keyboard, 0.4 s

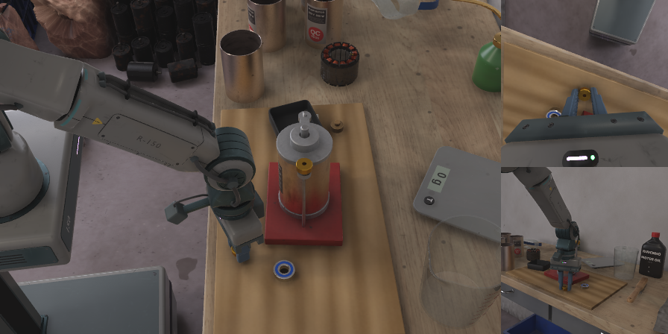R -72 839 537, 0 100 0, -43 0 90, 23. Camera 868, -5 76 65, 100 6 0

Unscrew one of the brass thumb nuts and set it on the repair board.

> r1 z11
